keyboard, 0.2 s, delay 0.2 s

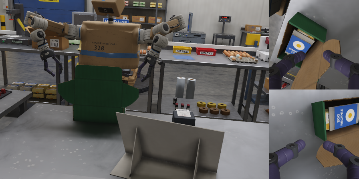R -438 430 1625, 43 90 -1, 88 -42 -19, 29, tips 0 -23 146, 0 23 146. L 60 418 1574, -40 91 1, 47 21 -86, 29, tips 0 24 146, 0 -22 146. Base. Camera 693, 2 30 95, 100 -6 0

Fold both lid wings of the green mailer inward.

R> d8 r5 s20 k7 q14 l1 L> a2 r1 s8 k2 e5 j1 x1
